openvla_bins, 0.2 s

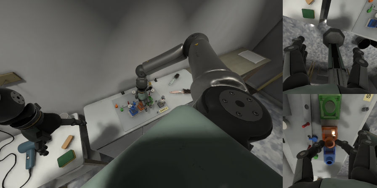R 3 65 815, 0 60 80, 65 60 -46, 27, tips 0 -23 145, 23 80 145, 0 21 147, -23 80 145. L -309 163 401, 0 60 80, 78 -50 38, 126, tips 0 76 145, 23 -74 147, 0 -74 147, -23 -74 147. Base. Head -39 53. Camera 800, 0 -60 -80

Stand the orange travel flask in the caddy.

128 126 125 128 128 128 79 128 123 128 128 137 123 128 132 128 128 137 123 128 128 128 128 128 128 255 128 128 128 128 128 128 128 128 128 128 128 128 128 128 128 128 128
